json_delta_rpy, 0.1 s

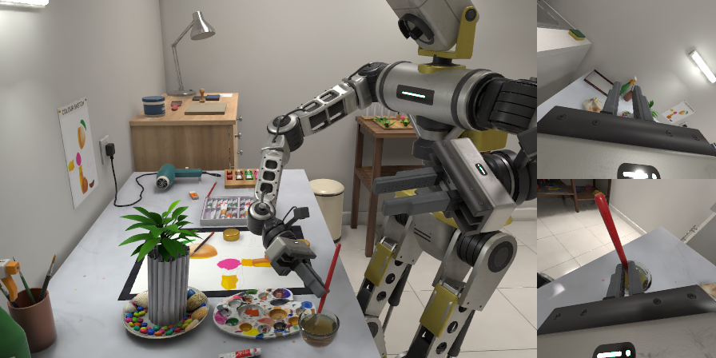R 431 151 87, -23 88 -42, 77 43 47, 8. L 497 396 386, 96 -28 -10, -20 -86 47, 22. Base. Camera 812 762 572, -38 -86 -34, -91 40 0

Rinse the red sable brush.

{"right": {"position": {"x": 0.4, "y": 5.4, "z": 0.1}, "grip": 0.00}}
